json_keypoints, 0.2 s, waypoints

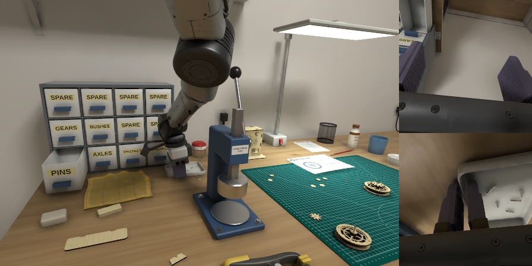R 529 -423 19, -1 -14 -99, 100 -2 0, 10. L 497 84 397, 0 0 -100, 0 100 0, 94. Base. Camera -130 -267 351, 91 -31 -27, -31 -95 3
{"right": {"points": [529.7, -406.2, 138.0, 514.1, -422.4, 19.2, 543.8, -423.0, 19.1]}, "left": {"points": [496.4, 84.0, 516.6, 496.5, 141.0, 396.6, 496.6, 27.0, 396.6]}, "base": [0.0, 0.0, 0.000]}

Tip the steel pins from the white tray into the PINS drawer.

{"right": {"points": [529.7, -406.5, 138.3, 511.6, -422.7, 19.5, 546.3, -423.4, 19.4]}, "base": [0.0, -0.2, 0.000]}
